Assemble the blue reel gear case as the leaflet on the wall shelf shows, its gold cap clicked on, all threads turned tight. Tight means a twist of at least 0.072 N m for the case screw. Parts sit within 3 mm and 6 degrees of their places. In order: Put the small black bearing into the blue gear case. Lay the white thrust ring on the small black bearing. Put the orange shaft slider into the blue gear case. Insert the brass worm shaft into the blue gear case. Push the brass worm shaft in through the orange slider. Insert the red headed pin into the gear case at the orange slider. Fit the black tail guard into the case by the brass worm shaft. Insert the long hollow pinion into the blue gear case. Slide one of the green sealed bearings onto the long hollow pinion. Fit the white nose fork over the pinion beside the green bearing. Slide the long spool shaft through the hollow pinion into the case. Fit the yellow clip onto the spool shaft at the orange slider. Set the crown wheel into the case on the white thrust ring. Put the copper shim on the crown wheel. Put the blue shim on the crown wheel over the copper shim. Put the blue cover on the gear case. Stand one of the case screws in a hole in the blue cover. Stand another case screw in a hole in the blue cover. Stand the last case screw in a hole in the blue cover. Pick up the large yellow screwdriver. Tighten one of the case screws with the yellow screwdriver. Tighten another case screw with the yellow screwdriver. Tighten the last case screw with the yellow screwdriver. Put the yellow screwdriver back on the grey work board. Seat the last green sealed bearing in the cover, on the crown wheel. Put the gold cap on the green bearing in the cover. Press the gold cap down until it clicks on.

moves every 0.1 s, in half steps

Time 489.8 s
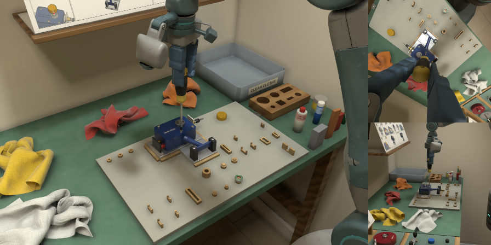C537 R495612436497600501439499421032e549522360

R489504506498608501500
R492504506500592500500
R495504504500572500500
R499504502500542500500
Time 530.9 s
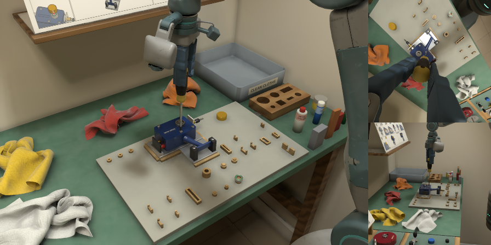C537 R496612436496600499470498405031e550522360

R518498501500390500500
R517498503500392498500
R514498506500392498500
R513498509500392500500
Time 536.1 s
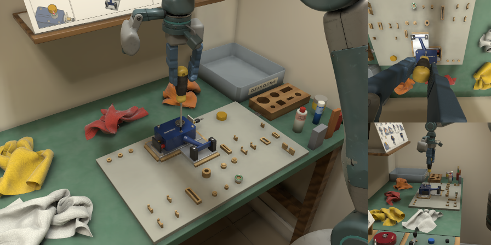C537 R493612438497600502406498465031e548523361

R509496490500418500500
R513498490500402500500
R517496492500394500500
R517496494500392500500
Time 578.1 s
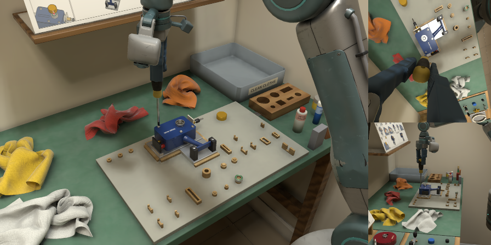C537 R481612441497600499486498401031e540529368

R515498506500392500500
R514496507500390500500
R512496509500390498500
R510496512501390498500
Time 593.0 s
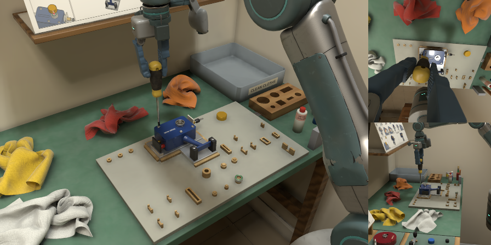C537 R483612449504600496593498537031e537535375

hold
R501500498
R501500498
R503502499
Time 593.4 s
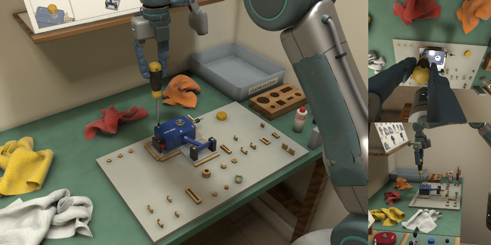C537 R483613449504600496593498537031e537535375

R501496498
hold
hold
hold
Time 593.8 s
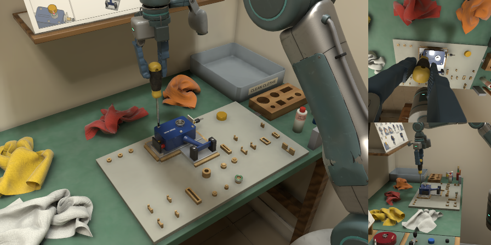C537 R483613449504600496593498537031e537535375

hold
hold
R504500495502504501500
R505502493504508501500
R504502495
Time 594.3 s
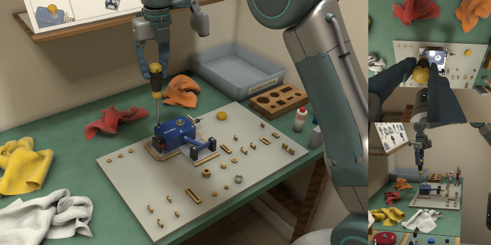C537 R483613448503600498594498534031e538534374

hold
hold
R503502492500526500500
R507502487500556500500
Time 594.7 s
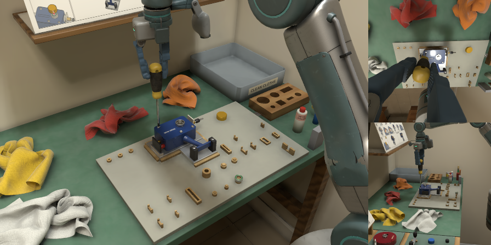C537 R483613447502600497598498522031e538533374

R504504485500582500500
R503504482498598500500
R500504482498608498500
R499504482498610500500
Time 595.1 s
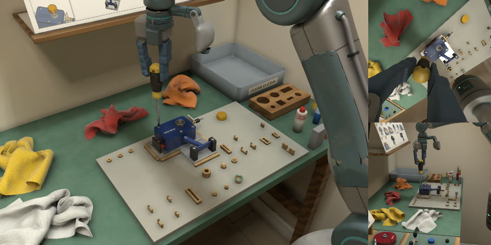C537 R484613444501600497588498453031e539531372

R495504483498610501500
R492504484498610501500
R489504486499610499500
R488504490500610500500
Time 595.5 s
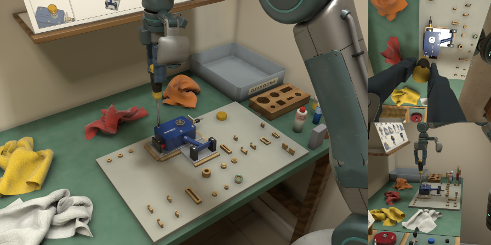C537 R482613442499600498528498404031e540530370

R486504492499608502500
R487504495500608502500
R486504498500610502500
R486504501500610502500
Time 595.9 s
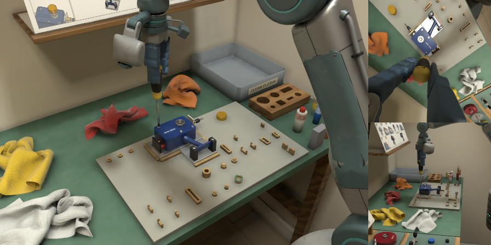C537 R479613441498600500452499412031e539530369

R486504504501610502500
R489504505500606500500
R492504506500592500500
R495504504502572501500
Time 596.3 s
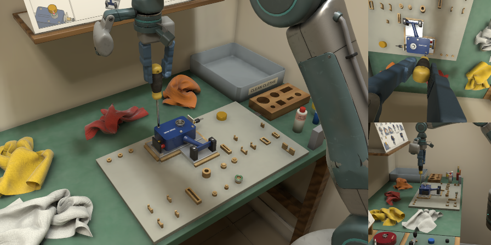C537 R476613443499600502406499465031e537531369

R499504502500542500500
hold
hold
hold
R501496496500494500500
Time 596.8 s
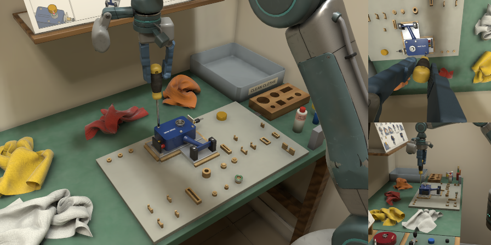C537 R476613443499600502403499476031e537531370

R501488494500486500500
R504486493500466500500
R507490492499444502500
R512496492499418502500
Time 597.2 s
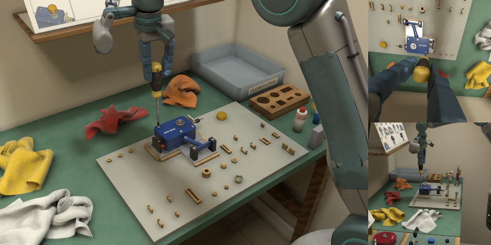C537 R477612442498600502411499454031e538530369

R514498491500402500500
R516498492498394499500
R516496494499392499500
R518496499500390500500
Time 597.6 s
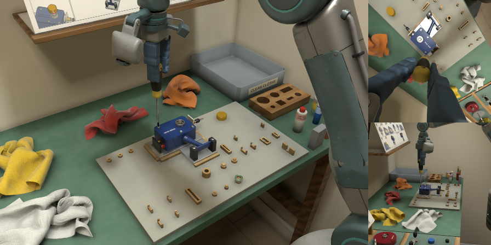C537 R479612441497600499457498410031e540529368

R518496502500392500500
R517498506500392500500
R514498507500392500500
R512498509500390500500
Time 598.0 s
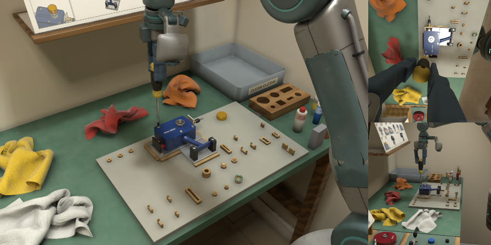C537 R482612442498600497535497406031e540530370

R510498511501390498500
R508498513501392498500
R503496513500392500500
R501496513500390500500
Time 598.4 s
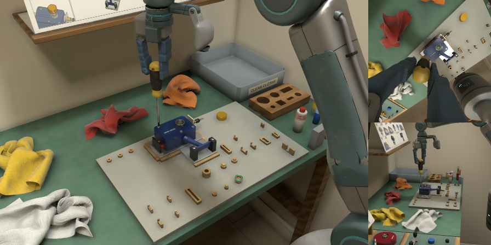C537 R484612445501600496591497459031e539532372

R499498515501394502500
R495498511500408502500
R495496508502430502500
R498498502502460500500
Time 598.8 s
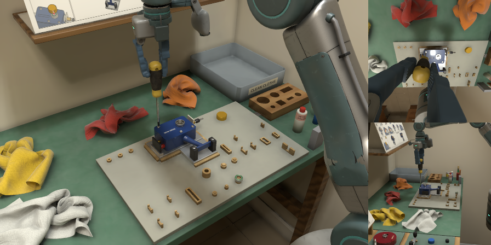C537 R483612448503600497594498534031e537534374

R501500498
R502504496500502500500
R502508496500506500500
hold
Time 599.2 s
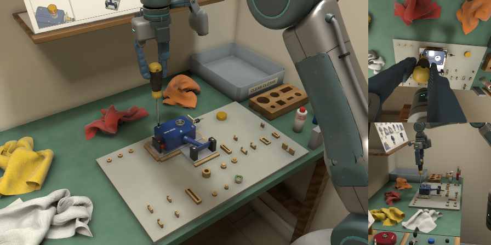C537 R483613448503600498593498537031e537534374

hold
R501502498
hold
R503502497500506500500
R505502493500528500500
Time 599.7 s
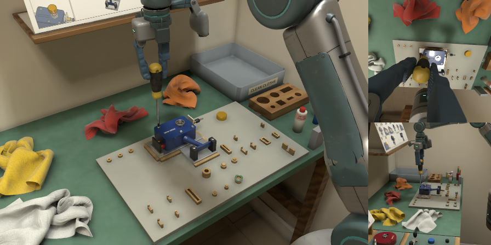C537 R483613448503600498593498536031e537534374

R506502490500554500500
R505502485498582499500
R503502482498600500500
R502502480498608500500
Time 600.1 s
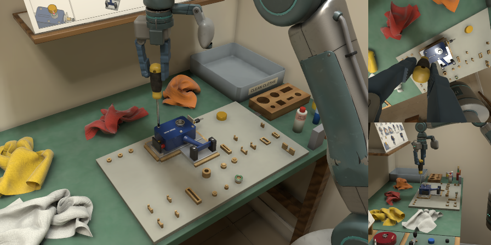C537 R484613446501600497599498483031e539532372

R499502480498610500500
R495502481498612501500
R492502484497612499500
R489502486497610500500
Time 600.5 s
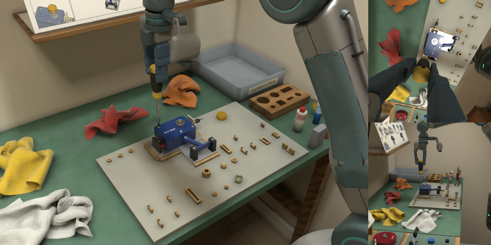C537 R483613442499600498548498412031e540530370

R487502487499610502500
R485502489499610502500
R485502495498612502500
R484502498498612502500
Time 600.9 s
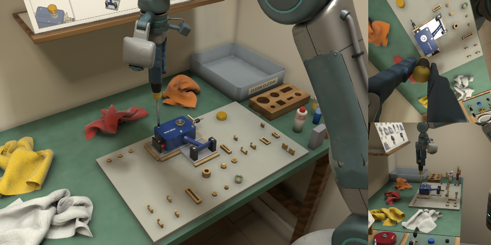C537 R479613441498600499471499404031e539530369

R486502501498610502500
R486502504501610502500
R487502506499608503500
R490502504500594503500
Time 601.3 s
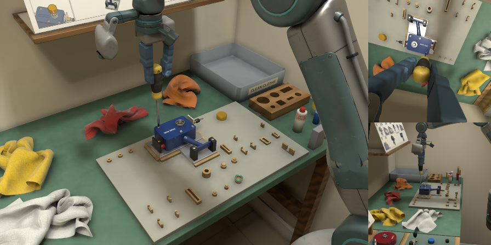C537 R477613443499600501412499452031e537531369

R493502503501574503500
R497502501501542503500
R498502499499516502500
hold
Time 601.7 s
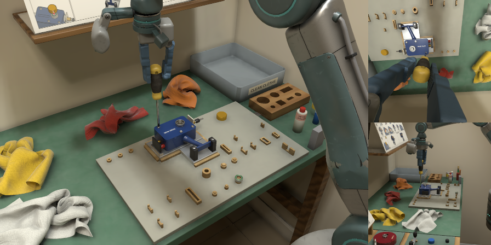C537 R476613443499600503403500476031e537531369

hold
R503496497500494502500
R503488497500484502500
R505488495500466502500
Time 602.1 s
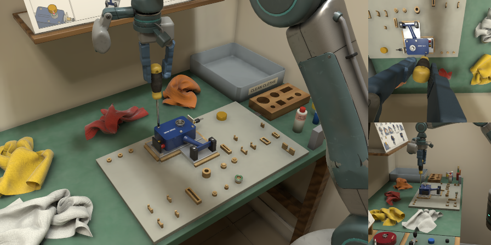C537 R476612443498600502405499469031e537531369

R507490492499444502500
R512496490500418500500
R514496489500402500500
R516498492498394499500
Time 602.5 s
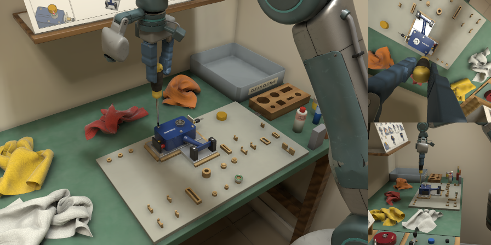C537 R478612441497600500440498420031e539529368

R516496497499392499500
R516496500500392500500
R518496502500392500500
R517498504500390500500
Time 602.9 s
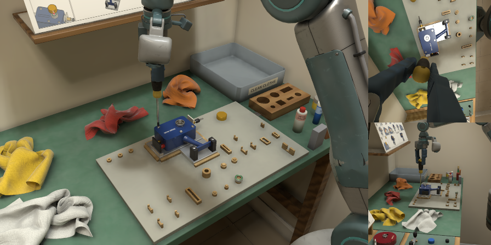C537 R482612442498600497515498401031e540529369

R514498507500390500500
R512498511500392500500
R510498512501392498500
R508498513501390498500
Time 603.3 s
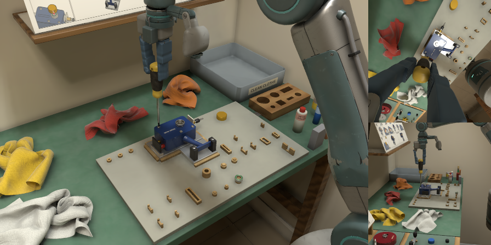C537 R484612444501600496581497442031e540531371

R503496513501390501500
R501496513501392502500
R498498513500394500500
R495498511500408500500
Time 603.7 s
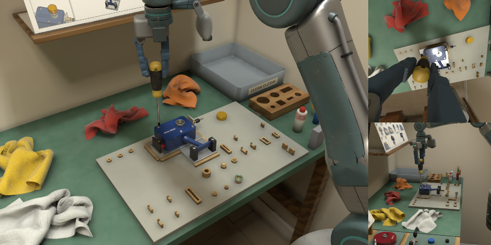C537 R483612447503600496599498516031e538533374

R495498508502430500500
R500498502502460500500
R501498498
R502504496499502502500
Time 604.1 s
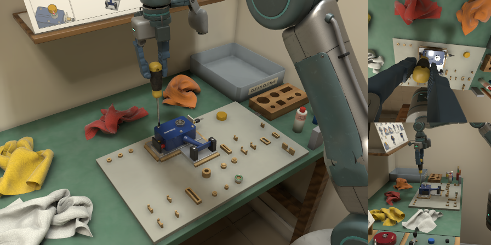C537 R483612448504600498592498539031e537534374

R502508496499506502500
R501506498
R501504498
hold
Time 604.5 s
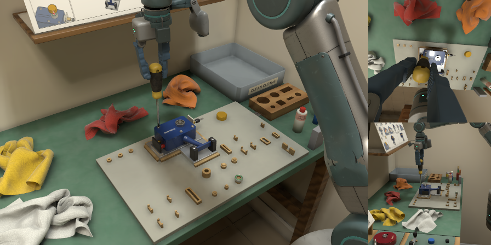C537 R483613448503600497593498537031e537534374

hold
R505502493500520500500
R506504490500542500500
R506504487500562500500
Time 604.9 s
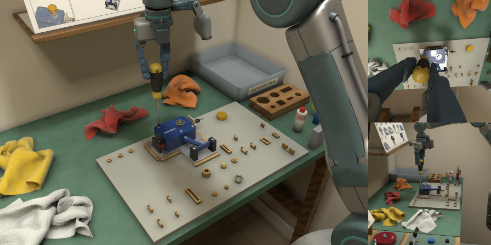C537 R484613448502600497597499524031e538533374

R505504487499574498500
R502504486498580498500
R502504486498582498500
R500504486498582500500
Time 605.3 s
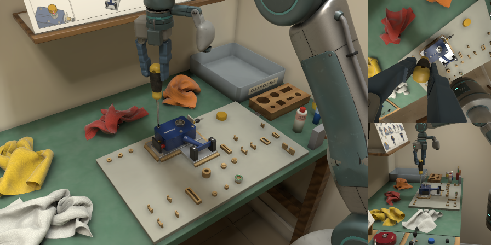C537 R484613445501600497593498462031e539532372

R499504485498582501500
R497504486498582501500
R495504486499582498500
R493504487499580499500
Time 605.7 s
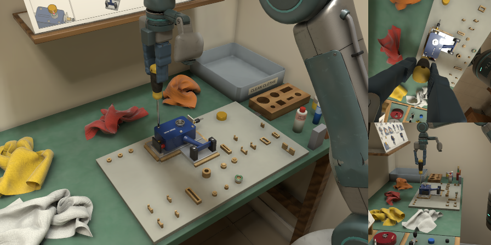C537 R483613443499600497562498421031e540530370

R491504488497580500500
R492504491499582502500
R490504492499582502500
R489504493498582500500
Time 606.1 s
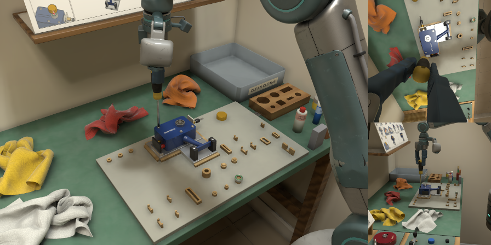C537 R481613441498600499501499400031e540529369

R488504495498582500500
R490504497500580502500
R489504498500580502500
R490504502499582503500
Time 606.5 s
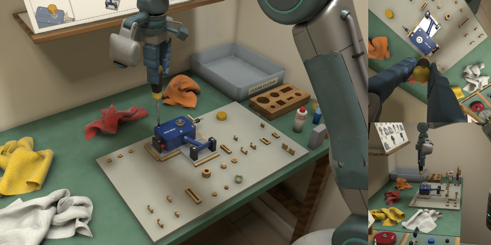C537 R479613441498600500452499412031e539530368

R489504504498582501500
R491504504500582500500
R492504503501578501500
R496504502500568503500
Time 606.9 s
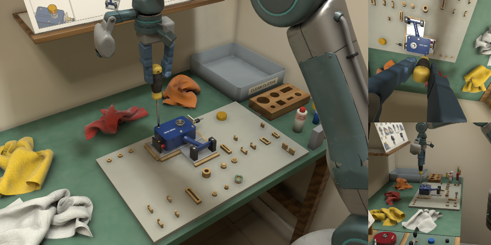C537 R477613443498600502409499458031e537531369

R496504503499554502500
R497504501499532502500
hold
hold
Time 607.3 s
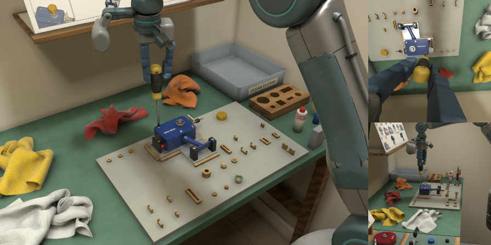C537 R476613443499600503403499476031e537531369

hold
R501496496500494502500
R503488497500486502500
R506488493500466502500
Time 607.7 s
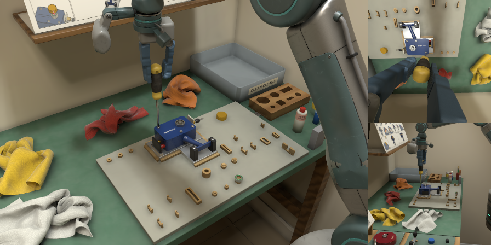C537 R476613443498600502405499469031e537531369

R507490492500444500500
R510494491500418500500
R514496491498400499500
R518498493498394499500
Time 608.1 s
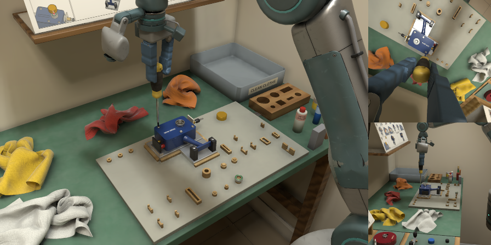C537 R478612441497600500441498419031e539530368

R517498495500392500500
R518498499500392500500
R518496502500392500500
R515496506500392500500
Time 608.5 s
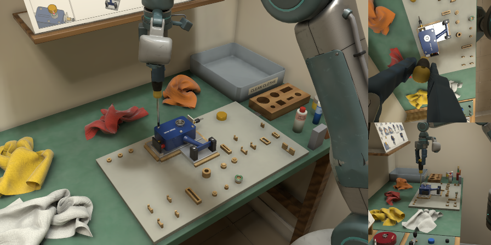C537 R482612442497600497515498401031e540529369

R514498507500390500500
R512498509500390498500
R510498511501390498500
R506498512500392500500
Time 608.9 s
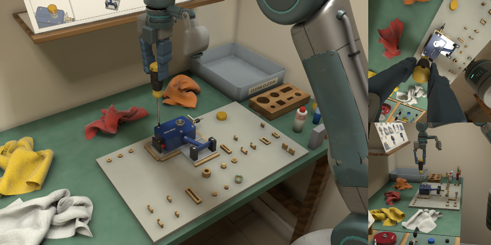C537 R484612444501600496582497442031e540531371

R503496513501392502500
R501496513501392502500
R498498513500394500500
R495498511500408500500
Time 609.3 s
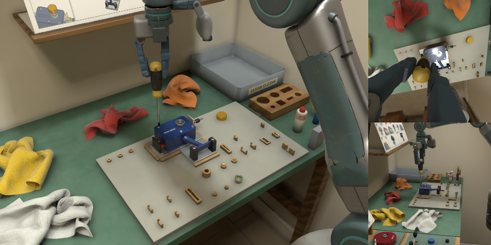C537 R484612447503600496599498515031e538533374

R495498508502428500500
R498498502502460500500
R501500498
R502504496499502502500
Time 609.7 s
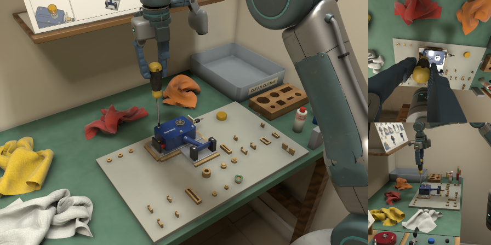C537 R483612448504600498592498539031e537534374

R503508497499506502500
R503506499
hold
hold
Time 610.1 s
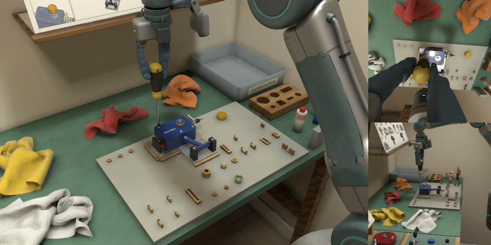C537 R483613448502600497593499537031e538534374

R502504494501520498500
R504506489501542498500
R506504487500562500500
R505504487498574500500
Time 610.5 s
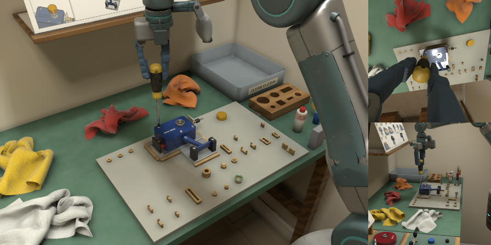C537 R484613447502600497600499505031e538533373

R504504486498580500500
R502504486498580498500
R500504486498580498500
R499504485497582499500
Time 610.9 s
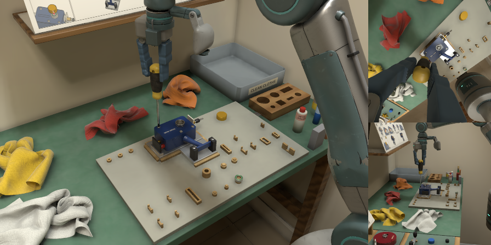C537 R484613445500600497586498449031e539531372

R497504486498582501500
R495504486498578501500
R501498499500500500500
hold
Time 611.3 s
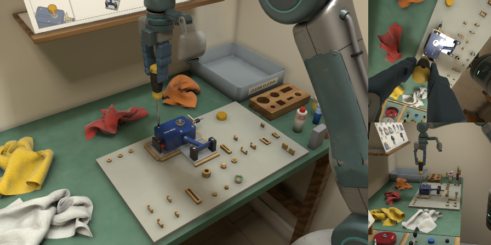C537 R483613443499600497567498426031e540530370

hold
hold
hold
hold
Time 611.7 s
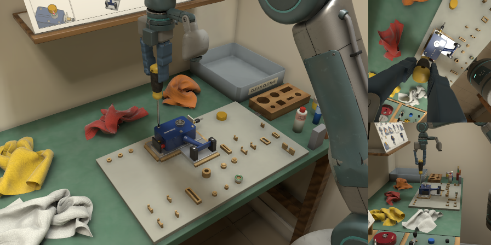C537 R484613444499600497573498432031e540530371

R500500497500504500500
R500500497500508500500
R500502494500512500500
R500502494500516500500
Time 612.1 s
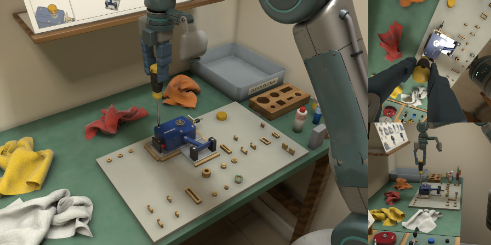C537 R484613443499600497569499427031e540530370

hold
R500502497499504499500
hold
hold
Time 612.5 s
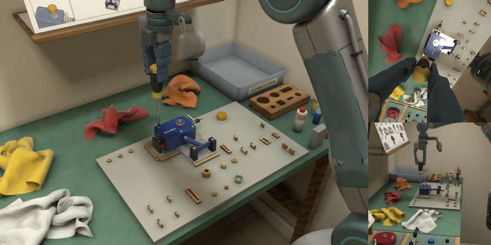C537 R483613443499600497566498425031e540530370

R501502496500506500500
R501502496500510500500
R501502496500512500500
R500502497498512499500
